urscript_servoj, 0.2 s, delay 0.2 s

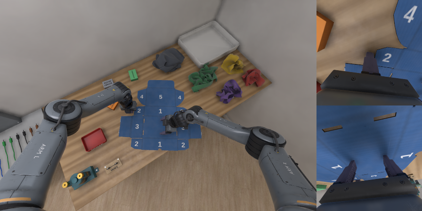R joints 44 26 -88 75 -40 -10 33, 413 -29 20, 1 47 -88, -100 2 0, 79. L joints 65 14 -116 49 -51 1 -51, 523 182 12, -1 0 -100, -2 -100 0, 0. Torso joints 713. Base. Head 0 69. Camera 216 0 900, 36 0 -93, 0 -100 0
servoj([0.7733, 0.4539, -1.5336, 1.3073, -0.6991, -0.1733, 0.5727]) # right
rq_move(40) # right
servoj([1.1276, 0.2438, -2.0189, 0.8500, -0.8821, 0.0149, -0.8849]) # left
rq_move(255) # left
set_torso([0.713])
set_base([0.000, 0.000, 0.0000])
set_head([-0.0004, 1.1998])

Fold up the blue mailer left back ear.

servoj([0.7631, 0.4401, -1.5418, 1.2780, -0.6883, -0.1672, 0.5616]) # right
rq_move(38) # right
servoj([1.1242, 0.2314, -2.0119, 0.8548, -0.8830, 0.0056, -0.8719]) # left
set_torso([0.712])
set_base([0.000, 0.000, 0.0001])
